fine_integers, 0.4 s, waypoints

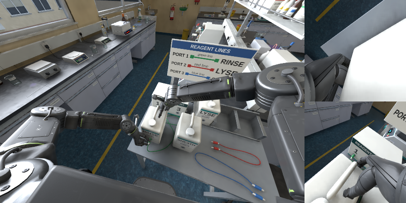R 489 41 184, -33 24 -91, 94 1 -34, 71, tips 13 0 104, 20 84 104, 5 84 105, -8 34 56, -18 33 50. L 352 83 55, -4 -93 -36, 21 -37 91, 8, tips 10 -32 103, 18 -52 106, 3 -52 106, -9 -37 47, -18 -35 42. Base. Camera 130 18 687, 65 13 -75, 20 -98 0
48866,4076,18369,-19589,-18932,978,7069,1278,43,10445,1952,8391,10394,487,8355,10473,-833,3378,5566,-1800,3289,5000,35162,8317,5524,19402,1746,-1797,773,956,-3185,10318,1815,-5234,10633,273,-5202,10609,-894,-3651,4663,-1846,-3540,4238,0,0,0

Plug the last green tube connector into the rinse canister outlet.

48601,4153,18265,-19518,-18931,1030,5569,1287,-19,10504,1974,6643,10622,525,6996,10481,-837,3391,5601,-1758,3253,5037,36014,8068,5826,19367,1701,-1676,0,1710,-6226,8615,1648,-3089,9765,425,-3219,9550,-866,-3627,4680,-1785,-3468,4300,6,5,2
